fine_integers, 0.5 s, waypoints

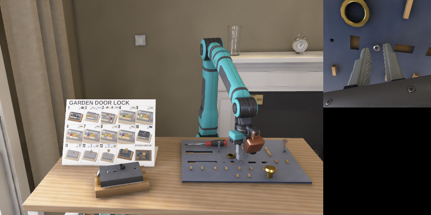R 611 107 45, 0 0 -100, -37 93 0, 20. Camera 1789 -126 681, -94 -9 -33, -8 100 -3
61091,10732,4543,5974,-30828,15,2019

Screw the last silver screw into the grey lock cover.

61104,10694,3168,5970,-30826,18,2019
